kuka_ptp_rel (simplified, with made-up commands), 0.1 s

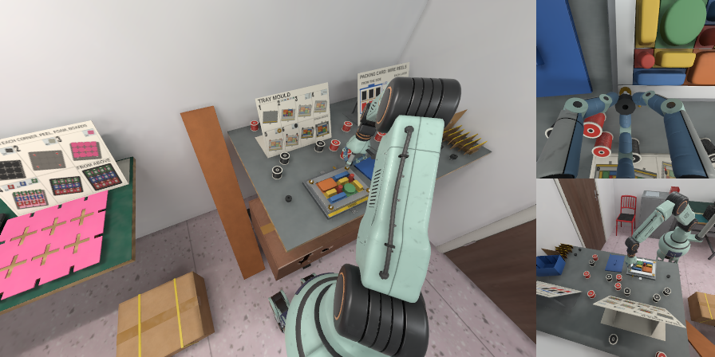R joints 45 44 79 6 52 -108, 407 -420 900, -1 -1 -100, 50 86 -1, 24, tips 0 -20 146, 17 10 146, -18 10 146. Torso joints 278. Base. Head -25 52. Camera 41 178 1521, 56 -26 -79, -42 -91 0

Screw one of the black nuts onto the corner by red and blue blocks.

PTP_REL {A1 -0.06, A2 0.17, A3 -0.55, A4 -0.29, A5 0.83, A6 0.26}
GRIP(9.4)
